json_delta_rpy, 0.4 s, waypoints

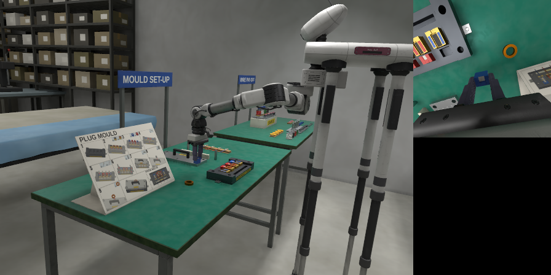R 682 276 105, 0 -1 -100, 31 95 -1, 29. Base. Camera 248 1604 523, 28 -94 -22, -95 -29 6

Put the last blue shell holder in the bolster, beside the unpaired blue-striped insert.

{"arm": {"position": {"x": -80.0, "y": -59.5, "z": -10.6}, "rotation": {"roll": -0.1, "pitch": 0.0, "yaw": 6.0}, "grip": 0.01}, "base": {"forward": 0.0, "left": 0.3, "turn_left": 0.0}}
